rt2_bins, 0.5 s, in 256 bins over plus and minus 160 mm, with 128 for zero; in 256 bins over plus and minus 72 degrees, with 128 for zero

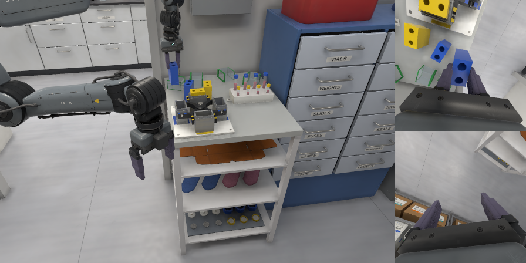R 463 15 176, 0 0 -100, 0 100 0, 94. L 26 500 186, -1 0 -100, -55 -83 1, 36. Base. Camera 915 -310 679, -54 60 -59, 74 67 -1

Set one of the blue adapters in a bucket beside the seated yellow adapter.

0 128 128 128 128 128 128 0 212 68 128 127 128 121 255 128 128 128
